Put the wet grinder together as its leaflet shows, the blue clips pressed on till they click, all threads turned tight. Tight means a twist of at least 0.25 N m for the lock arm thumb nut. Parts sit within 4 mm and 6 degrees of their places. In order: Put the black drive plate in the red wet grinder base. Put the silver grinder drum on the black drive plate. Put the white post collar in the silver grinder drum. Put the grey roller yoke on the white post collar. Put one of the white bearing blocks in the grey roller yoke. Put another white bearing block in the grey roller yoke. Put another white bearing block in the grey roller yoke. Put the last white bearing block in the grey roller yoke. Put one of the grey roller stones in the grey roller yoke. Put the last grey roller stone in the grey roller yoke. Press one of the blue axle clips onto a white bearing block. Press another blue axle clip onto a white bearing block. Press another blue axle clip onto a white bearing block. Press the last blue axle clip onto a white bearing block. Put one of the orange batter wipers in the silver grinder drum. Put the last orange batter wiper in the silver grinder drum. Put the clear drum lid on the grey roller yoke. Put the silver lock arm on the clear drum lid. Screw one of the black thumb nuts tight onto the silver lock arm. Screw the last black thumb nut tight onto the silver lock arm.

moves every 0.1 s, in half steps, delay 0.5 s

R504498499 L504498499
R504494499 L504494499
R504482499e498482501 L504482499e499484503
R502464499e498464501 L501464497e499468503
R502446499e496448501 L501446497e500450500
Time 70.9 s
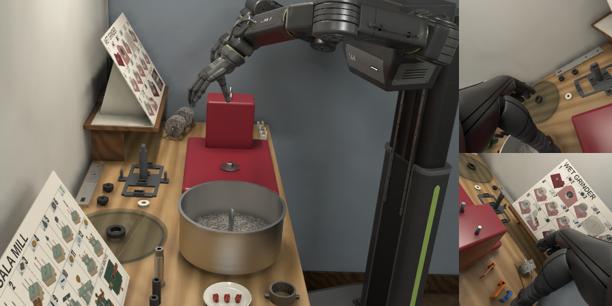C524 R504628720500600500405500468080t513490603i518589604m503590605r489590602l476588586e589611757 L492624607500600500595500533081t513510603i518411604m503410605r489410602l476412586e559558556

R504432499e494442502 L504434499e500442500
R504434499e494442502 L504436499e500442500
R504438499e496444501 L504438499e500444500
R501444497e496444501 L504444499e498448501
R501444497e498444501 L502446499e498448501
R501444497e498442501 L502444499e499446503
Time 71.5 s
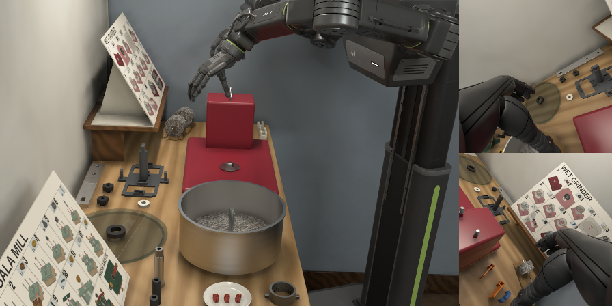C524 R504622720500600500405500468080t513490603i518589604m503590605r489590602l476588586e589605757 L492618607500600500595500533081t513510603i518411604m503410605r489410602l476412586e559551556

R504446499e502444499 L504448499e499446503
R504458499e504450499 L504458499e497454503
hold
hold
hold
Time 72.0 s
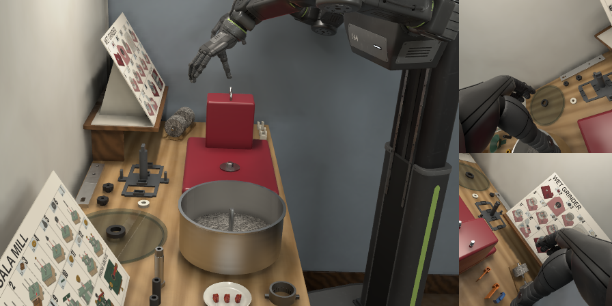C524 R504608720500600500405500468080t513490603i518589604m503590605r489590602l476588586e588593758 L492605607500600500595500533081t513510603i518411604m503410605r489410602l476412586e559539556

hold
hold
L505500503501502502500
L508508512503508501500e498520494
L512518526508516504500e496548487
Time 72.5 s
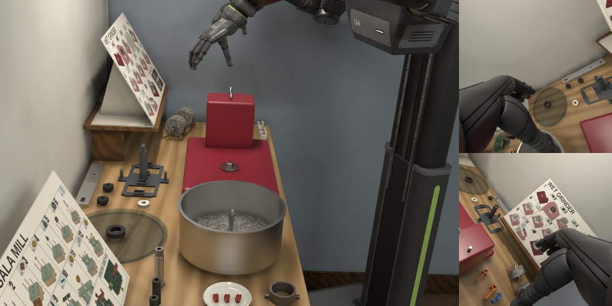C524 R504603720500600500405500468080t513490603i518589604m503590605r489590602l476588586e589587757 L492600607500600500595500533081t513510603i518411604m503410605r489410602l476412586e559533556

L514526539511524507500e499578475
L515528548514530512500e503602470
Re498500501 L514526546518530517500e512624465
L514520538520528523500e526644463
L510512518520522531500e542658462
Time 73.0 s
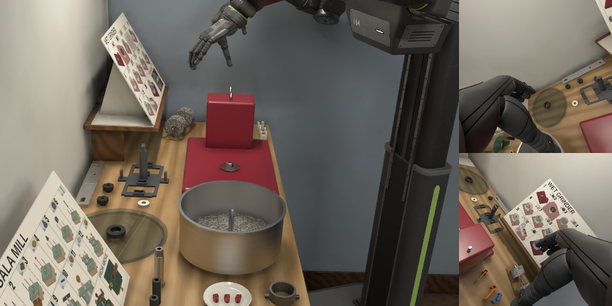C524 R504603720500600500405500468080t513490603i518589604m503590605r489590602l476588586e589587757 L493601609500600501596500529081t513510603i518411604m503410605r489410602l476412586e559536556

L507506487516514539500e561664462
L502502451512502544500e582666466
L502500413504490545500e600660471
L508504380495478544500e614648477
L518508356485470540500e622630481
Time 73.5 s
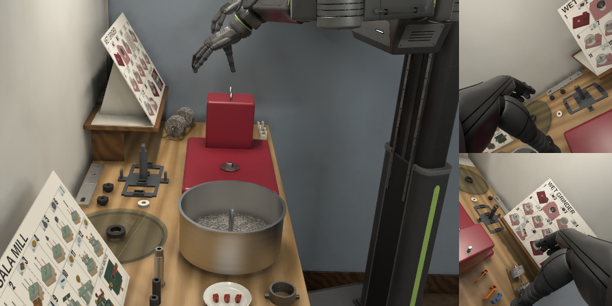C524 R504603720500600500405500468080t513490603i518589604m503590605r489590602l476588586e589587757 L494606618491599512599508511081t513510603i518411604m503410605r489410602l476412586e562561549

L528512342478464536500e624608486
L538512341472462530500e617586491
L544512352469464522500e605566494
L545508375471470515500e587548498
L538506406476476510500e567532500
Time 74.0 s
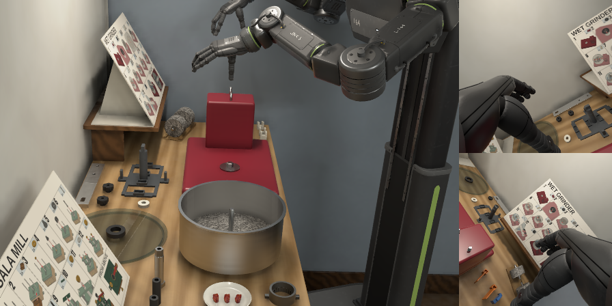C524 R504603720500600500405500468080t513490603i518589604m503590605r489590602l476588586e589587757 L494606605463592516593535514081t513510603i518411604m503410605r489410602l476412586e581592542

L527502439483484507500e542518501
L515502468e521510502
L507500487496496501500
hold
hold
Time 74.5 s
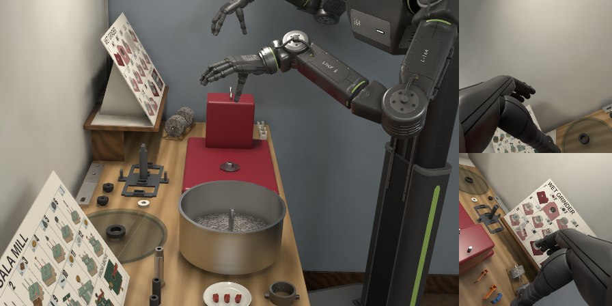C524 R504603720500600500405500468080t513490603i518589604m503590605r489590602l476588586e589587757 L501608575447584489580554525081t513510603i518411604m503410605r489410602l476412586e602605540

L504498499
hold
R506504498500502500500t500503501i500497501m500497500r500497500l500498501
R512524498500508500500t500509501i500491501m500491500r500491500l500494503e521490506
R520550496500516500500t500512501i500488501m500488500r500488500l500492504e537478511
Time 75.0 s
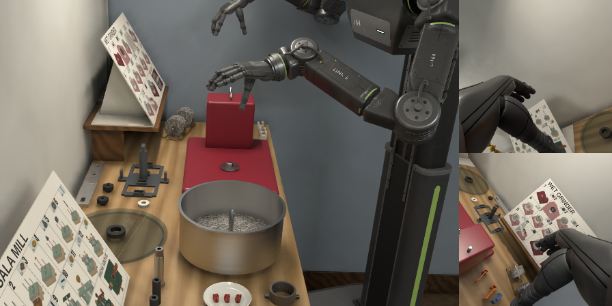C524 R504603720500600500405500468080t513490603i518589604m503590605r489590602l476588586e589587757 L503608569446582481578557527081t513510603i518411604m503410605r489410602l476412586e604606541

R532582494500526500500t500512500i500488500m500488500r500488500e552486507
R540606494500532500500t500503500i500499500m500499500r500495500l501495502e560510492
R546622492501538502500t500516500i500493500m500496500r500495500l501494502e564536476
R548630491501540502500t500503500i500497500m500496500
R548634491501542502500t501513499i500494500m500495500l500497501
R546634492500542500500t500496500i500500499m500498500
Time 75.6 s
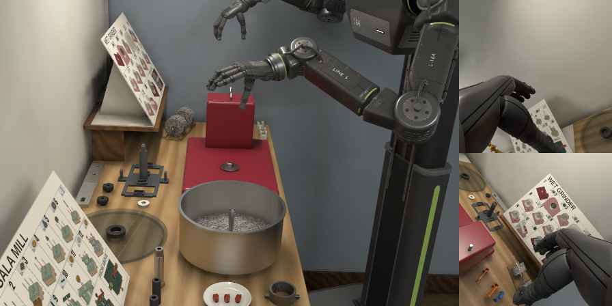C524 R506610720500600500403500475063t513501605i518577606m503578605r490578602l476581590e594585758 L503608569446582481578557527081t513510603i518411604m503410605r489410602l476412586e605606540

R545632490500542500500t500496500i500501500m500499500
R547632489500540500500
R547632489501540502500
R547634489501540502500
R545632490500540500500e545560396
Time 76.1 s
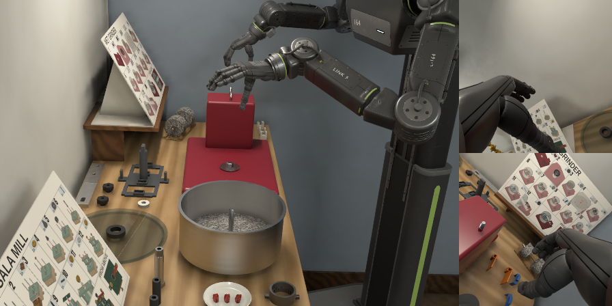C524 R516640719500600500400500507049t513511605i518571605m503573605r490573602l477575592e607595750 L503608569446582481578557527081t513510603i518411604m503410605r489410602l476412586e604606540

R543626491500540500500e535552397
R539612492502534499500e526542408
R534594494502530499500e514530433
R526570496502522499500e504518461
R518548498500516500500e498508482
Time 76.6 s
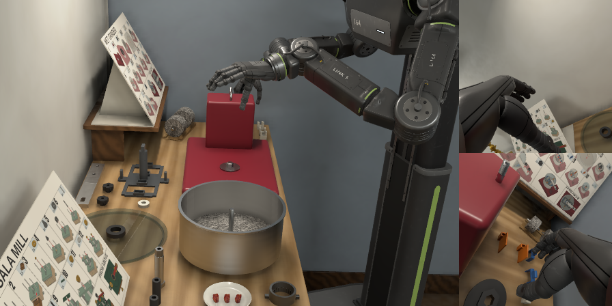C524 R525668717500600500406500535053t513506605i518573606m503573605r490573602l477575592e618610731 L503608569446582481578557527081t513510603i518411604m503410605r489410602l476412586e604606540

R513526500
hold
hold
hold
hold
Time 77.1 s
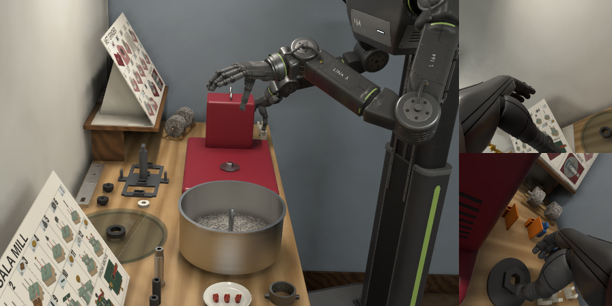C524 R530684716500600500414500551054t513506605i518573606m503573605r490573602l477575592e621616718 L503608569446582482578557527081t513510603i518411604m503410605r489410602l476412586e604606540

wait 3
R503498501
hold
hold
R503516501
R501534502t500502500i500498500m500497500r500497500l500497500e488506502
R501550502i500499500m500499500e483510499
R501554502t500508500i500497500m500498500r500495500l500496500e480510496
R503546501t500503500i500496500m500496500l500496500
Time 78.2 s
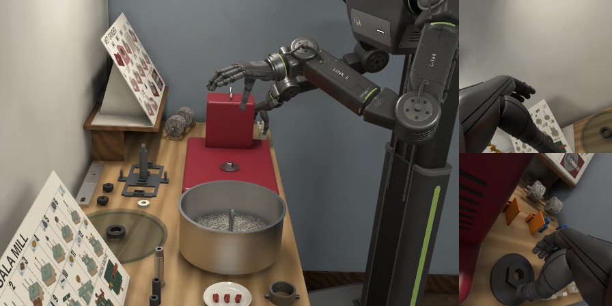C524 R531685716500600500415500552054t513506605i518573606m503573605r490573602l477575592e621616718 L503608569446582481578557527081t513510603i518411604m503410605r489410602l476412586e604606541

R503532501t500504500m500495500r500495500l500495500
R503518501t500504500i500496500m500495500r500495500l500495500
Ri500495500m500495500r500495500l500495500
Rt500504500i500495500m500495500r500495500l500495500
Rt500501500i500495500m500495500r500495500l500495500
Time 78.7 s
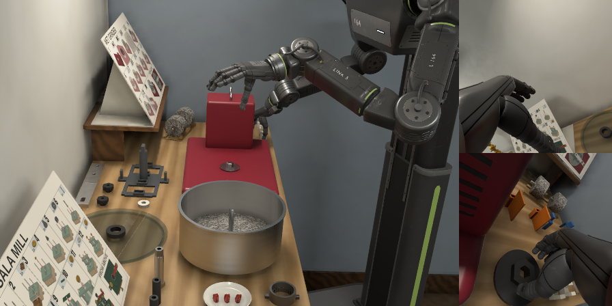C524 R531694716500600500415500552046t513511605i518570606m503570605r490568602l477570592e618618717 L503608569446582481578557527081t513510603i518411604m503410605r489410602l476412586e604606540

Ri500499500m500499500r500496500
Rt500510498i500496499m500498499
Rt501519496i500492498m500497498
Rt502523494i500489498m500495498
R504488501t502520495m500493498
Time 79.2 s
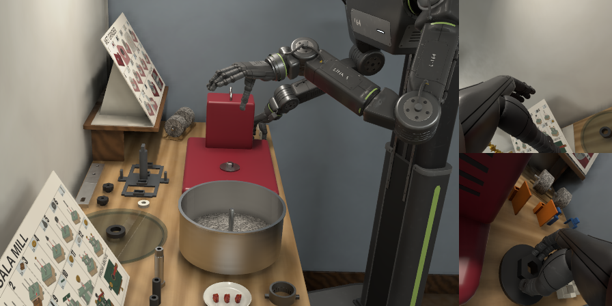C524 R531696716500600500415500552037t513514605i518564606m503564606r490562602l477563592e617618716 L503608569446582481578557527081t513510603i518411604m503410605r489410602l476412586e604606541

R511468501t502520495i499487498m500492499r500499500l500499500
R531452505
R561448508e563462522
R581450512t501520495m500492498e570446537
R590456514e571438539
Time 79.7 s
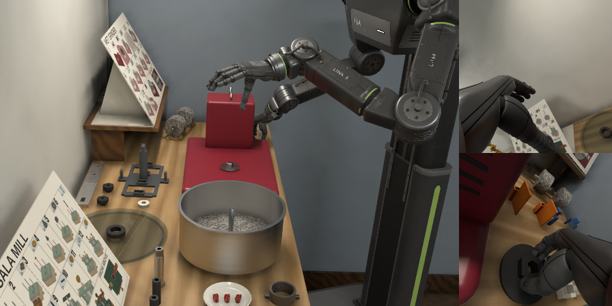C524 R531696716500600500415500552035t513517604i518564605m503565605r490559602l477560592e618618716 L503608569446582481578557527081t513510603i518411604m503410605r489410602l476412586e604606541

R582466522e563440533
R572480534e552446526
R556490537e540458519
R545496530e529468512
R533498519e520478504
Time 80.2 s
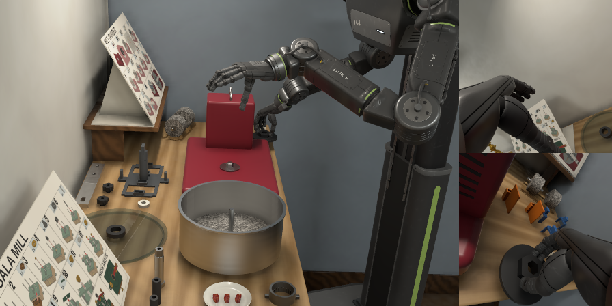C524 R542687718500600500415500552034t513517604i517564606m503564606r490558602l477559592e629610722 L503608569446582481578557527081t513510603i518411604m503410605r489410602l476412586e604606540

Re511488501
hold
hold
hold
hold
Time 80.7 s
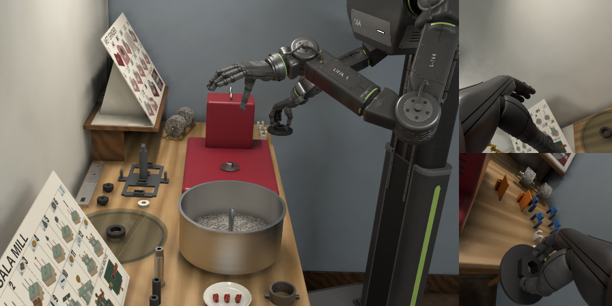C524 R554684724500600500415500552034t513517604i517564606m503564606r490558602l477559592e637602725 L503608569446582481578557527081t513510603i518411604m503410605r489410602l476412586e604606540

hold
R502500499
Rt500520495i500487497m501492498
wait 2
B500502499
B501508497
B503517493
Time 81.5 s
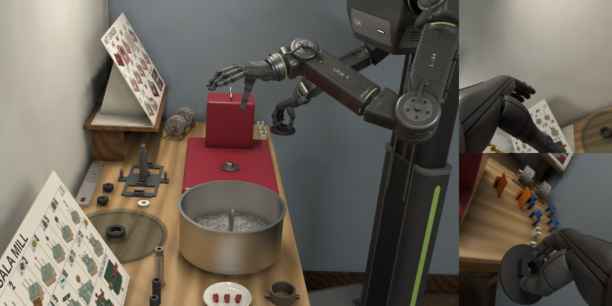C524 R555684724500600500415500552034t513517604i517564606m503564606r490558602l477559592e638601725 L503608569446582481578557527081t513510603i518411604m503410605r489410602l476412586e604606541

R503498495 B505526489
B507534486
B509542483
B510549480
B511554477
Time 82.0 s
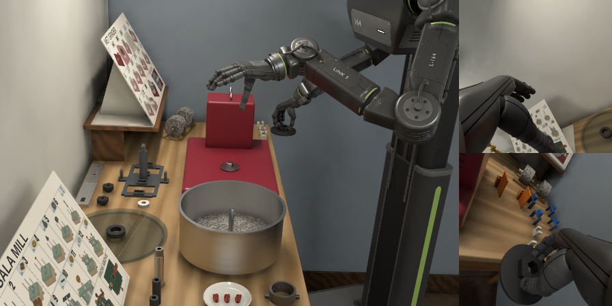C524 R556685722500600500415500553034t512517604i517564605m504564606r490558602l477559592e639601721 L503608568446582482578557526081t513510603i518411604m503410605r489410602l476412586e604606537

B512559475
B513563473
B513566473
B513567472
B514567472
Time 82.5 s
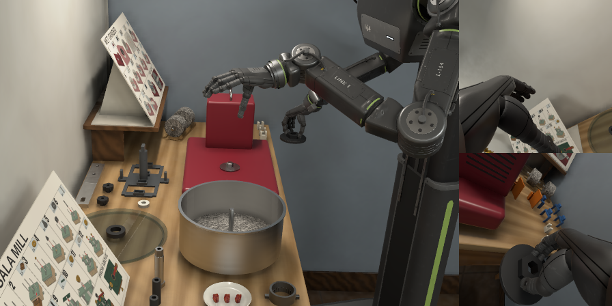C524 R564684703500600500419500558034t512517604i517564605m504564606r490558602l477559592e647601697 L501608552445582486579557521081t513510603i518411604m503410605r489410602l476412586e600606516

B514566472
B513563474
B512559475
B511555477
B509549479
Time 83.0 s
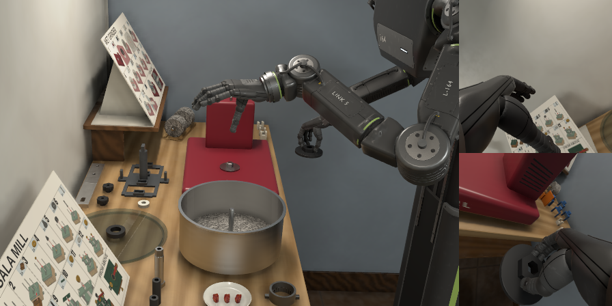C524 R575684670500600500426500567034t512517604i517564605m504564606r490558602l477559592e656601659 L495608527443582492581557512081t513510603i518411604m503410605r489410602l476412586e590606484

B508542482
Rt502520495 B507535486
B505527489
B503517493
B502508496
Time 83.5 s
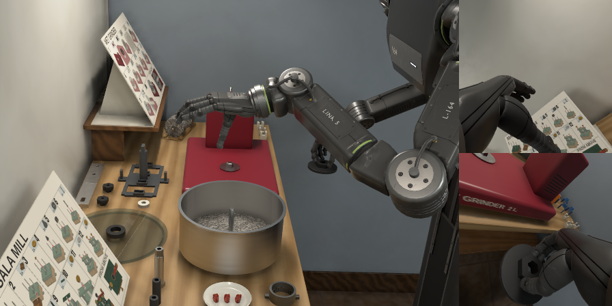C524 R580684646500600500431500573034t512517604i517564605m504564606r490558602l477559592e661601625 L489608510443582497582557505081t513510603i518411604m503410605r489410602l476412586e579606456

hold
hold
hold
hold
hold
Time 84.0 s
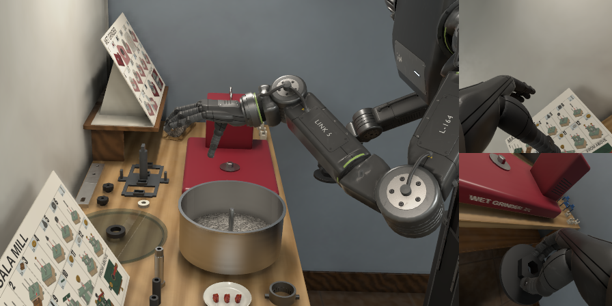C524 R582684635500600500434500575034t512516604i517564605m504564606r490558602l477559592e662601612 L486608503443582499582557502081t513510603i518411604m503410605r489410602l476412586e574606446

R479490498500498500500
R452482500500494500500
R416472501500490500500
R393466500500488500500
R377460501500486500500e420538559
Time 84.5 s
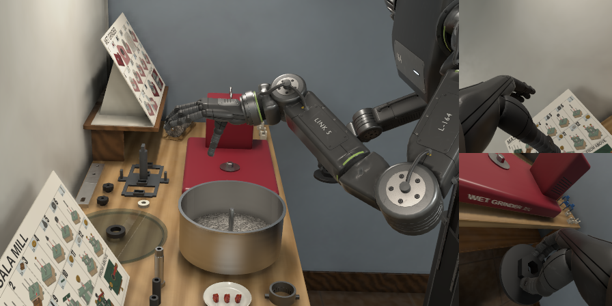C524 R582684636500600500434500575034t512516604i517564605m504564606r490558602l477559592e662601612 L486608504443582499582557502081t513510603i518411604m503410605r489410602l476412586e574606446

R370456499500486500500e410538560
R368454500500484500500e401536558
R368454500500484500500e395534552
R368454500501484502500e390530545
R370454501501484502500e387522542
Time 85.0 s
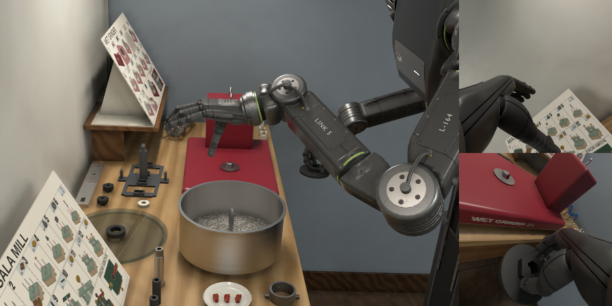C524 R566679636500600500430500571034t512516604i517564605m504564606r490558602l477559592e652607619 L486608504443582498582557502081t513510603i518411604m503410605r489410602l476412586e574606446

R383458501501476502500
R398464503500470500500
R407482504500470500500
R411502505498476501500
R415518504
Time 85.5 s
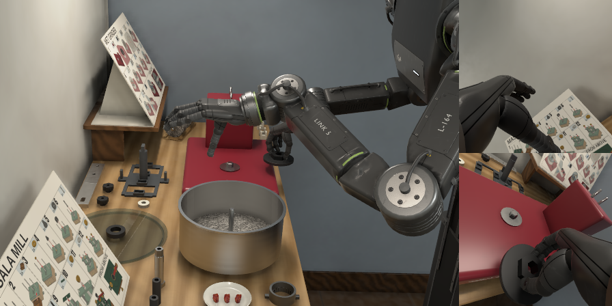C524 R535670636500600501421500562034t512517604i517564605m504564606r490558602l477559592e631614629 L486608504443582499582557502081t513510603i518411604m503410605r489410602l476412586e574606446

R421528502
R437526499501498502500
R455520497t503520495m500491497
R476510497
R491504499
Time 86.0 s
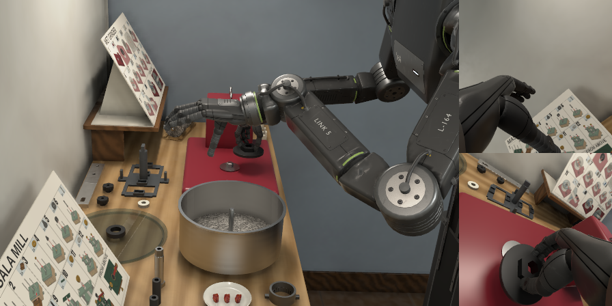C524 R517668637501600500412501548034t512516604i517564605m504564606r490558602l477559592e612614635 L486608504443582498582557502081t513510603i518411604m503410605r489410602l476412586e574606446

hold
hold
hold
hold
R504502499501498502500t500520495m500492498
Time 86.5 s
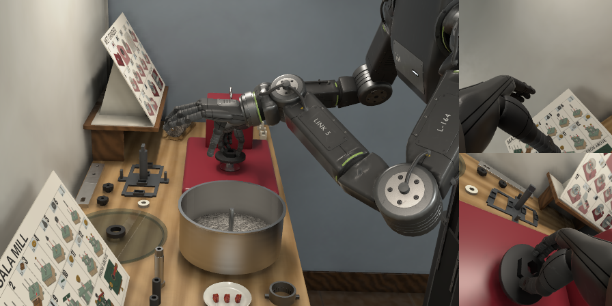C524 R508673637500600500412500547034t514516604i517564605m503563605r490558602l477559592e603616632 L486608504443582499582557502081t513510603i518411604m503410605r489410602l476412586e574606446

R504508501501496502500
R504510501501496502500
R504510501503496501500
R504508501
R504510499501498502500
R504512499
R501512497
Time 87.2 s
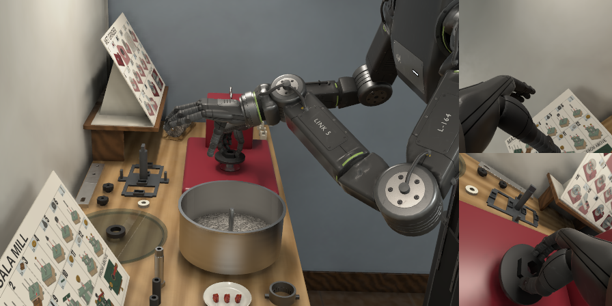C524 R508674637499600500411499546034t514516604i517563605m503563605r490558602l477559592e603616632 L486608504443582499582557502081t513510603i518411604m503410605r489410602l476412586e574606446

R502512499
R502512499t499520495
R502514499
R501514497
R502514499
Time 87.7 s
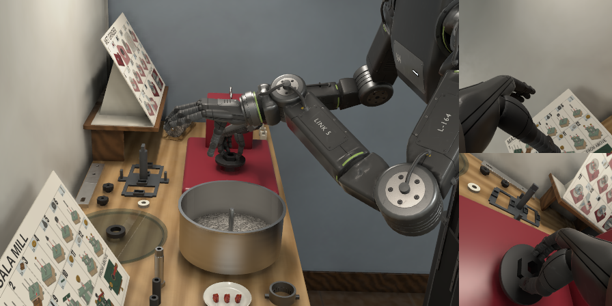C524 R508676637499600501411498545034t514516604i517563605m503563605r490558602l477559592e604616632 L486608504443582499582557502081t513510603i518411604m503410605r489410602l476412586e574606446

R502510499
R502506499
hold
hold
hold
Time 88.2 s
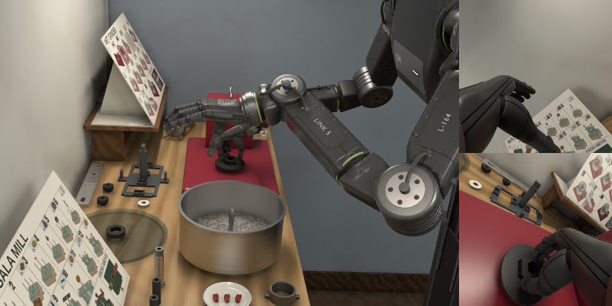C524 R508679637499600501411498545034t512516604i517563605m503564605r490558602l477559592e603617631 L486608504443582499582557502081t513510603i518411604m503410605r489410602l476412586e574606446

Rt501512498i500493499m500495499
R502500499t500502500i500499500m500499500
Rt500499500i500501500m500501500r500501500l500501500
Rt500499500i500501500m500501500r500502500l500502500
Rt500498500i500502500m500502500r500503500l500503500
Rt500498500i500503500m500503500r500503500l500503500
Rt500493500i500506500m500506500r500509500l500509500
Rt501492500i500504500m500504500r500510500l500510500
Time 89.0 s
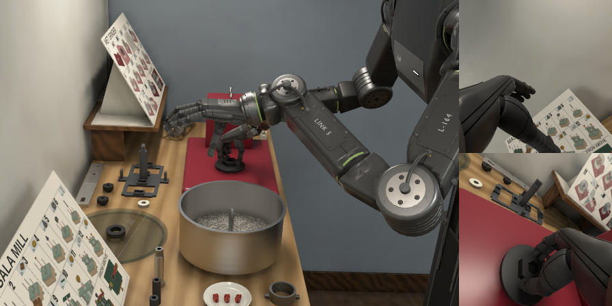C524 R508680637499600501411498545039t512514604i517565605m503566605r490560602l477561592e603617630 L486608504443582499582557502081t513510603i518411604m503410605r489410602l476412586e574606446

R502498499l500508500
Rt501493500i500502500m501502500r500506500l501504500
R502496499r500503500
Rt500499500l500502500
Rt500502500
Rt500503500
hold
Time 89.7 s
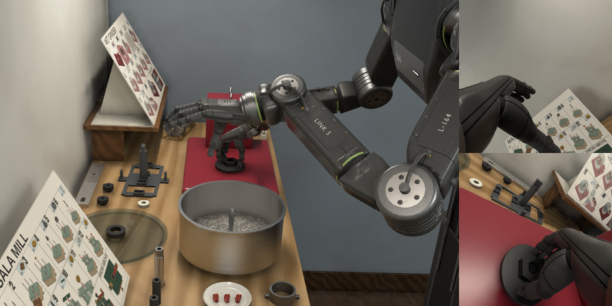C524 R508680637499600501411498545052t513506604i517571605m503571605r490571602l477572592e603617630 L486608504443582499582557502081t513510603i518411604m503410605r489410602l476412586e574606446

hold
R503478491502498499500t500502500i500498500m500498500r500498500l500498500 L514496498496508499500t500498501i500502501m500502500r500502500l500501501
R506460479502494499500t500505500i500495500m500495500r500495500l500495500 L526492496491516499500t500493501i500507501m500508500r500508500l500505503
R513448448505482503500 L542490493485528498500t500489501i500512501m500512500r500512500l500509504
R521450414506470505500t500505500i500495500m500495500r500495500l500496500 L552490492480536498500t500488500i500512500m500512500r500512500l501509504
R527454385508462504500t500504500i500495500m500495500r500495500l500496500e528498504 L558494490478542496500t500488500i500511500m500512500r500512500l501508503
R530456369510456505500t499504500l500496500e523500501 L557500488476544497500t500488500i500511500m500512500r500512500l500509502
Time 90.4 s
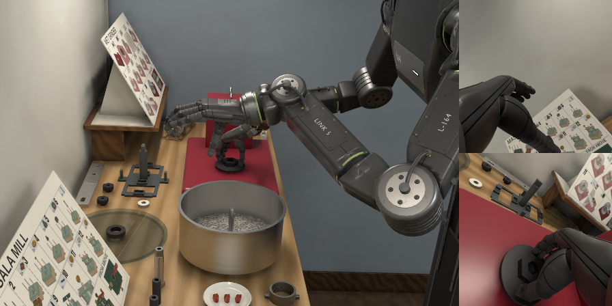C524 R508680637499600501411498545053t513506604i517572605m504572605r490572602l477574592e603617631 L486608504443582499582557502081t513510603i518411604m503410605r489410602l476412586e574606445

R530456363510454505500t499500500i500499500m500499500 L555506489475546495500t500488500i500512500m500512500r500512500l500509501
R532458360510452505500t500506499i500496499m500498499 L553510490475546495500t500494500i500502500m500501500r500505500l500507500
R532458360510452505500t500501500i500499500m500499500 L553512490477546495500t501483497i500507499m500503499r500504500l500506500
R530460363510452505500t500504500i500497500m500498500 L555514489478546496500t500498500i500503500m500503500r500502500
R528468376510452505500t500500501i500501500m499500500 L553516488476544497500t500494499i500506499
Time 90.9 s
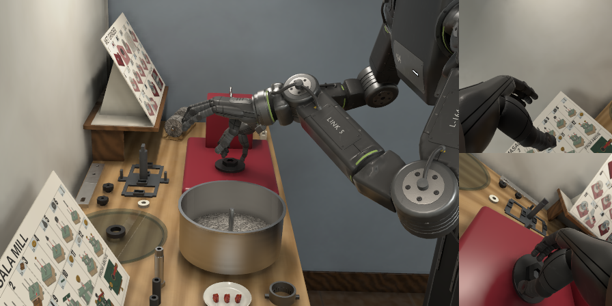C524 R511670623496600505404495529039t513513604i517564605m504564605r490565602l477567592e608617632 L495607503444583501581555477055t513495604i518427605m503427605r490427602l477423591e580598433

R525476394510452505500 L550518486476544497500t501485496i500511498m500508499
R521484420510452505500t500499500m500501500 L546520486475544495500t500503501i500499500m500501500
R518490438510450505500 L541526485475546495500
R516494451510450505500 L543540478475546495500
R515496455510450505500 L544558472475546495500
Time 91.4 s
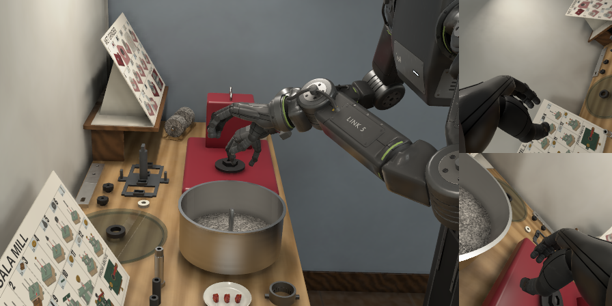C524 R517661592489599511401490492032t513517604i517561605m504562605r490564602l477565592e610618629 L507610500447585504567545441031t513481604i518438605m503436605r490436602l477435592e586585421

R513498456510450505500 L540582460475546495500
R513498456510450505500 L533600452475546495500
R513500456510450505500 L527614445477544495500
R514500458510450505500 L522618445478544496500
R514500458510450505500 L520618443476542497500
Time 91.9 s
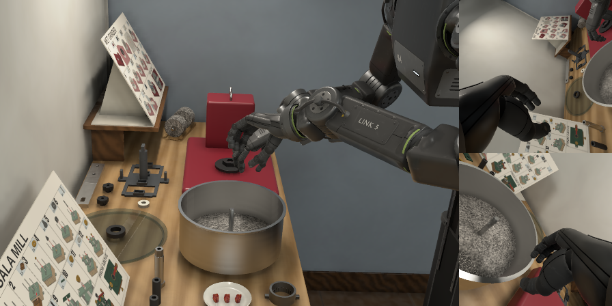C524 R520659579482597514409488461034t513516605i517562605m504563605r490563602l477565592e606617632 L515615497450587505548532418033t513483605i518438605m503438605r490437602l477435592e590573415

R514500458510450505500 L518616444476542497500
R514500458510450505500 L516604451479538498500
R512500458510450505500 L517588459482534497500
R512500458511450507500 L514566471487526498500e487522511
R513500454510450505500 L510546480489518499500
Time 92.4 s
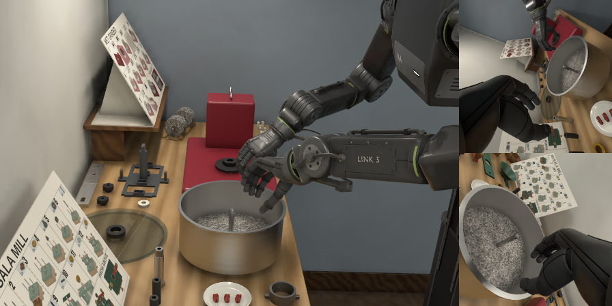C524 R522659570473595514428489431034t513516605i517562605m504563605r490563602l477565592e600613636 L521637487455589505519516403034t513484605i518437605m503437605r490437602l477435592e589568414

R519500433510452505500 L507524489494510500500
R522500411510454505500 L503510495
R524500402510458505500
R522498409508464504500 L502500499
R518498431505472503500
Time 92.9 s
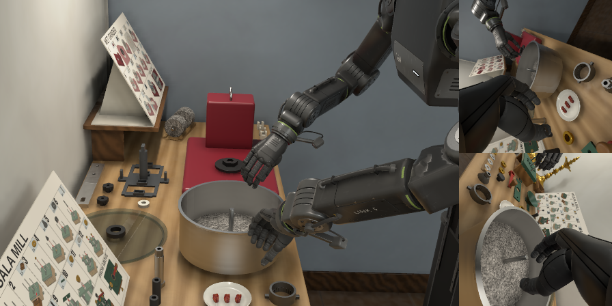C524 R525659560464593510460494409034t513516605i517562605m504563605r490563602l477565592e590610638 L524658478458591504494502400034t513484605i518437605m503437605r490437602l477435592e586573416

R512498452503480503500
R509498474503488501500
hold
hold
hold
